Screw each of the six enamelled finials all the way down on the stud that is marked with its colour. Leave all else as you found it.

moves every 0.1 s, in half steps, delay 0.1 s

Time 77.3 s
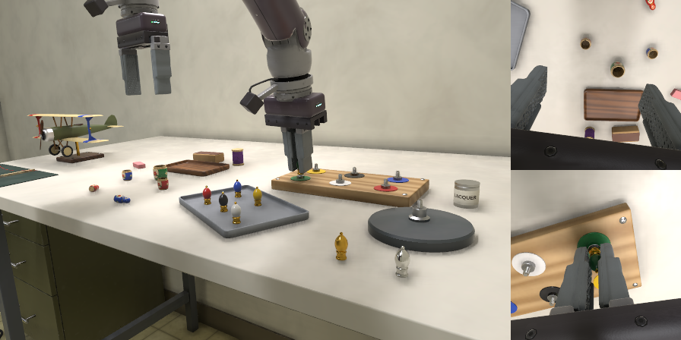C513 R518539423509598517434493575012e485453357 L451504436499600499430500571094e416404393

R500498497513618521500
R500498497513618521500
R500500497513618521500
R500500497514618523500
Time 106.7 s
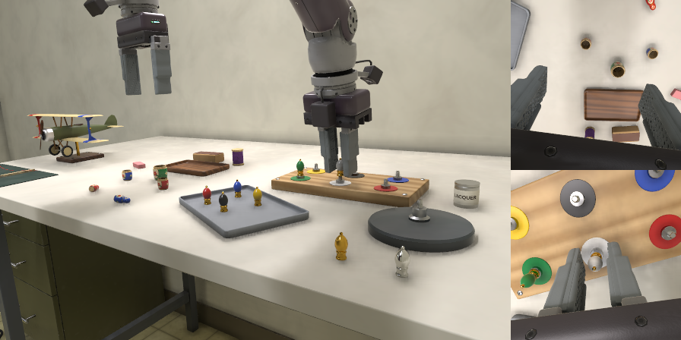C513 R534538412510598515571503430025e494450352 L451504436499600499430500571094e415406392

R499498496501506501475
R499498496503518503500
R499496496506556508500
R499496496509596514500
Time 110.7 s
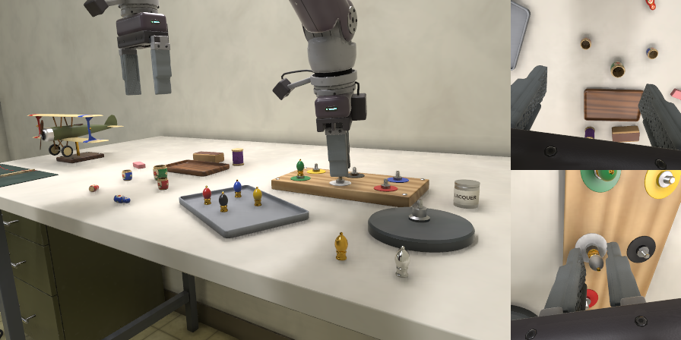C513 R534538412510598514521484597024e494450351 L451504436499600499430500571094e415406392

R499498499487382482500
R500498497489382480500
R500498497490382482500
R499498496487380482500
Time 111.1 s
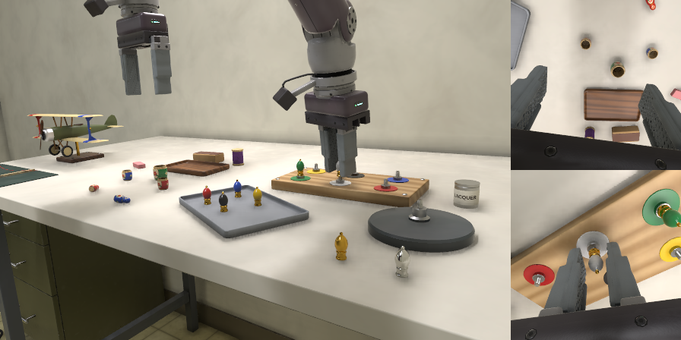C513 R534538412510598514437495577024e493450351 L451504436499600499430500571094e415406392

R497498497487382482500
R499498499487382482500
R500498497487382482500
R500498497489382480500
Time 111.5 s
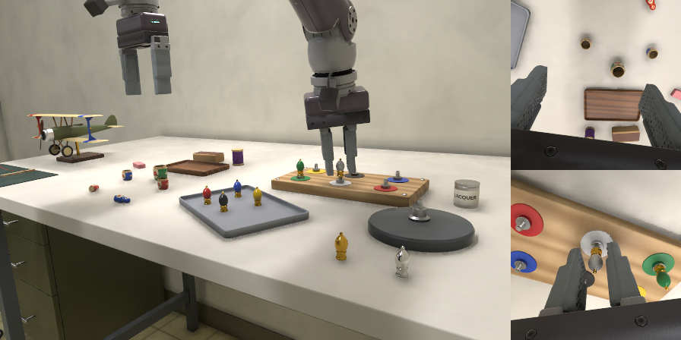C513 R534538412510599514400510499024e494451351 L451504436499600499430500571094e415406392

R499498499489382480500
R499498499487382482500
R497498497487382482500
R500498497490382482500
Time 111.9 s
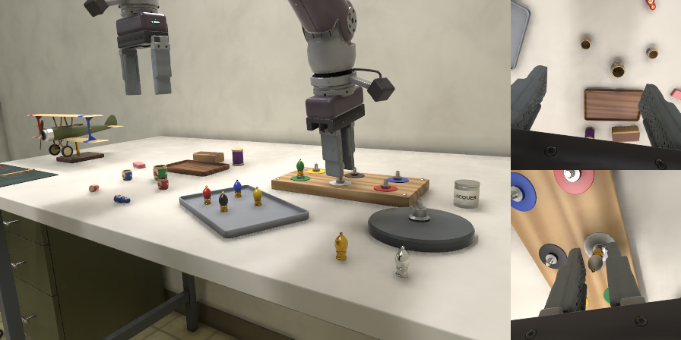C513 R534538412510599514440517422024e493451352 L451504436499600499430500571094e415406392

R500498497490382482500
R500498497487382482500
R499496499487382482500
R499498499490390482500
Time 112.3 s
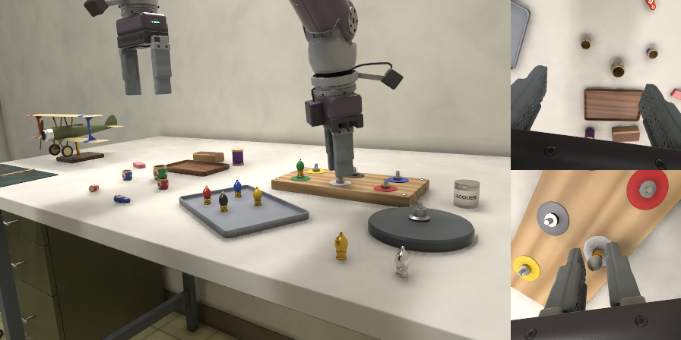C513 R534538412509599514525511404024e494451351 L451504436499600499430500571094e415406392

R500498497494430489500
hold
R499498499500496500500
hold
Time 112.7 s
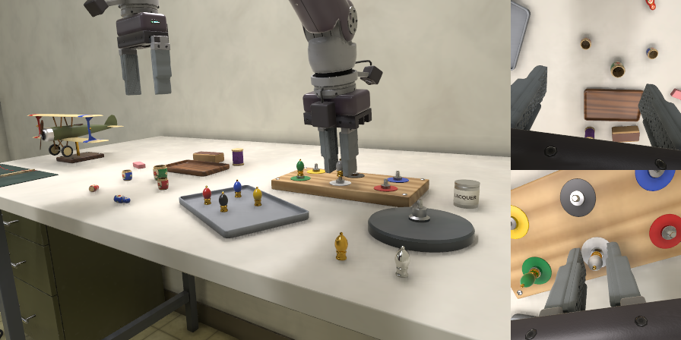C513 R534538412510599514571503430024e494451351 L451504436499600499430500571094e415406392

hold
R499496496501506501476
R499496496503518503500
R500498497506556508500
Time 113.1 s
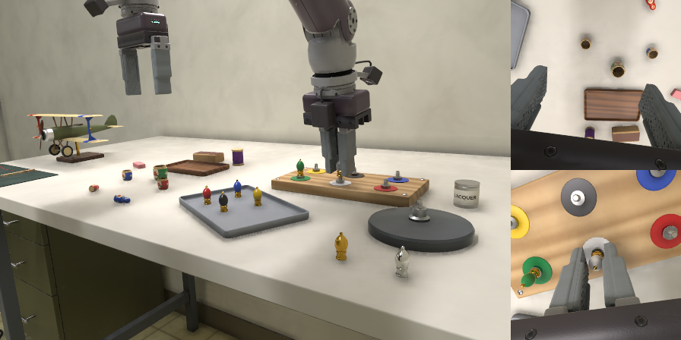C513 R534538412509598515569504428012e494450351 L451504436499600499430500571094e415406392

R500498497509596514500
R500498497511614517500
R500498497513618518500
R499498499514618520500e503496503 Le503504503
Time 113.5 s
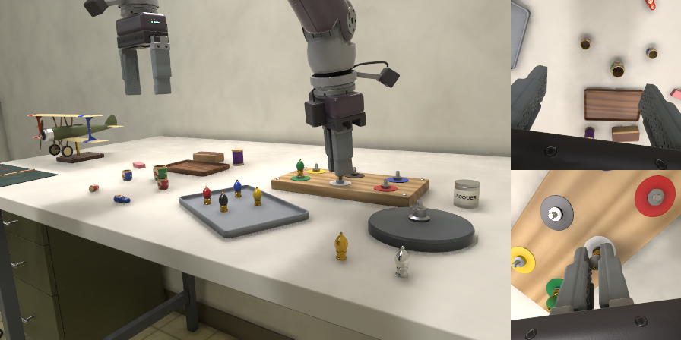C513 R534538412510599514506513401013e493451352 L451504436499600499430500571094e415406392

R499498499514620520500
R499498499516620518500
R499498499514618517500
R499498499514618517500
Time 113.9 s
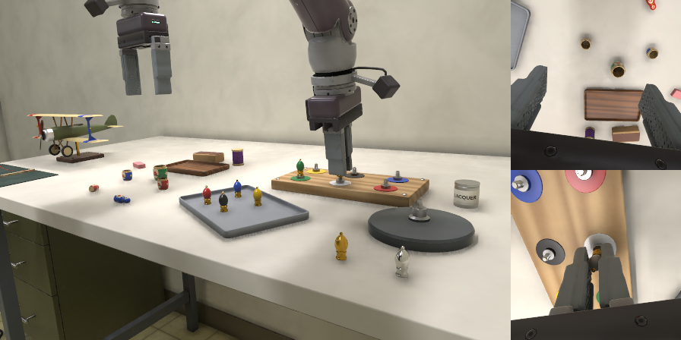C513 R534538412509599514425516436013e494450352 L451504436499600499430500571094e415406392

R499498499514618517500
R499498499514618517500
R499498499513618518500
R499498499511618520500
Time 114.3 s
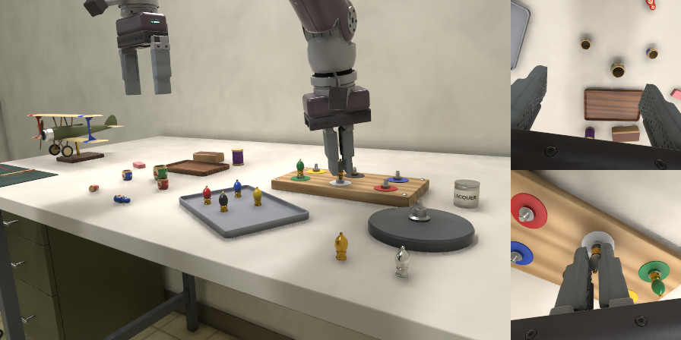C513 R534538412510598514402508519012e494450352 L451504436499600499430500571094e415406392

R500498497513618518500
R500498497514618520500
R499498499514618520500
R499498499513618518500
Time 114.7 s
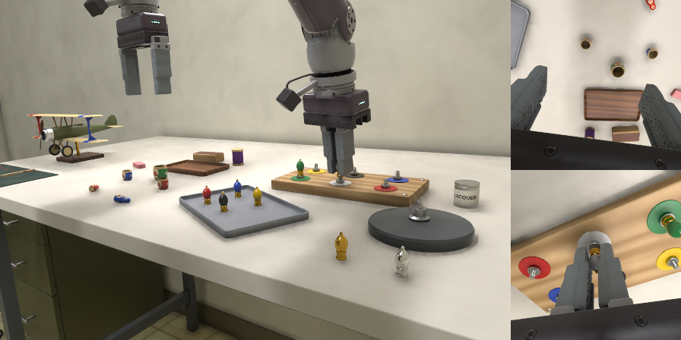C513 R534538412510599514453492588012e494450352 L451504436499600499430500571094e415406392

R499498499513618518500
R499498499516618518500
R500498497516618518500
R500498497516618518500
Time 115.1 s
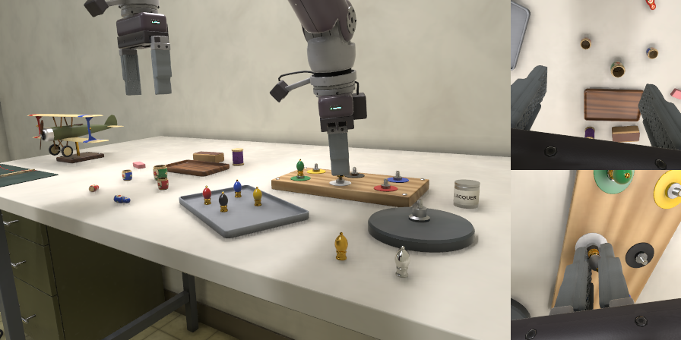C513 R534538412510599513529485595013e494450352 L451504436499600499430500571094e415406392

R499498499516620518500
R499498499514620517500
R499500499514618517500
R499500499514618517500
